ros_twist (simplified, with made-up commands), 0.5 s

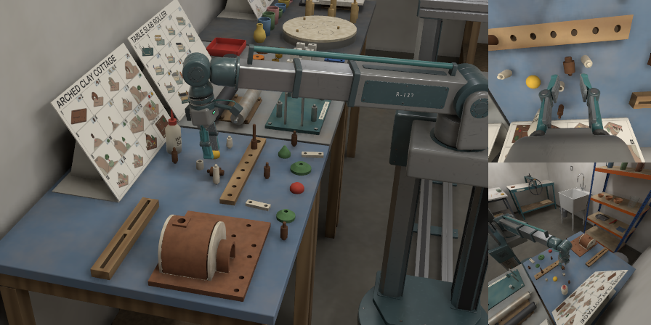R 256 -638 83, -1 14 -99, 100 -3 -1, 36. Base. Camera 1691 -149 942, -83 -23 -51, -27 96 0

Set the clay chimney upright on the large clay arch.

twist: {linear: {x: 0.000, y: -0.003, z: -0.013}, angular: {x: 0.25, y: -0.01, z: 0.11}}
gripper: {position: 0.036}
cmd_vel: {linear: {x: 0.000, y: 0.000}, angular: {z: 0.000}}
